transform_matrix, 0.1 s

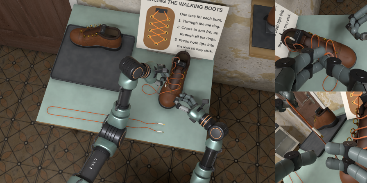R 637 -21 924, 46 88 -12, 66 -43 -62, 11, tips 0 -15 130, 12 13 131, -12 13 131. L 678 60 1011, 39 -50 -77, -92 -26 -30, 0, tips 0 5 146, 12 -2 147, -12 -2 147. Base. Camera 150 20 2144, 35 11 -93, 31 -95 1
right matrix: 0.596 0.659 0.459 0.637 -0.204 -0.429 0.880 -0.021 0.777 -0.618 -0.121 0.924; gripper: 0.011; thumb: 0.000 -0.015 0.130; index: 0.012 0.013 0.131; middle: -0.012 0.013 0.131
left matrix: 0.046 -0.918 0.395 0.678 -0.825 -0.258 -0.504 0.060 0.564 -0.303 -0.768 1.011; gripper: 0.000; thumb: 0.000 0.005 0.146; index: 0.012 -0.002 0.147; middle: -0.012 -0.002 0.147
base: 0.000 0.000 0.000

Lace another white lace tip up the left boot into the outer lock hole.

right matrix: 0.596 0.659 0.459 0.639 -0.204 -0.429 0.880 -0.016 0.777 -0.618 -0.121 0.923; thumb: 0.000 -0.014 0.130; middle: -0.012 0.014 0.131
left matrix: 0.046 -0.917 0.395 0.678 -0.825 -0.258 -0.503 0.060 0.564 -0.303 -0.768 1.011; thumb: 0.000 -0.005 0.141; index: 0.012 0.006 0.143; middle: -0.012 0.006 0.143
